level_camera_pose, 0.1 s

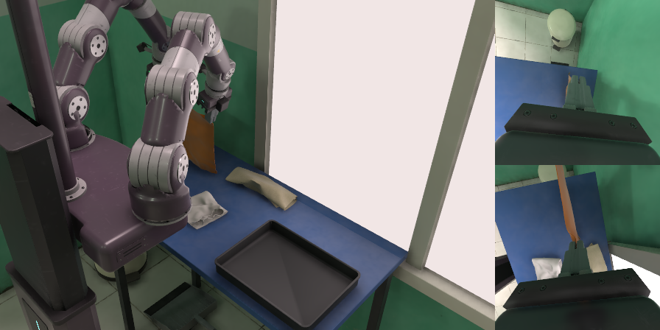R -104 803 1396, -17 92 35, 71 -13 69, 2. L -276 794 1561, -15 93 33, 71 -13 69, 2. Base. Camera 1041, 1 58 82, 100 -1 0
R474701599483592535571487569002 L431698640485593533571487569002 B500500500

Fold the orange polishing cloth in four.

R471705596479593531571492570005 L428702637482594530570491571000
